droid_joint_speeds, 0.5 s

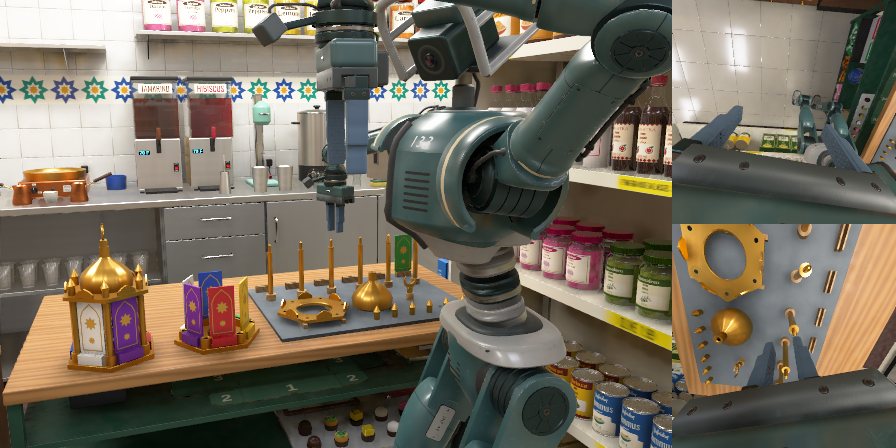R joints 70 126 -87 102 99 -74 -57, 148 -634 207, 0 0 -100, 52 -85 0, 26. L joints 9 125 19 109 133 -102 28, 305 359 484, 0 0 -100, 0 -100 0, 110. Torso joints 439. Base. Camera 429 1016 538, -17 -97 -19, -99 17 -1

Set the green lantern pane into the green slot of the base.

[0.08, 0.22, -0.25, -0.48, 0.15, 0.05, -0.37, 0.77, 0.00, 0.00, 0.00, 0.00, 0.00, 0.00, 0.00, 0.00, 0.000, 0.000, 0.000, 0.000]
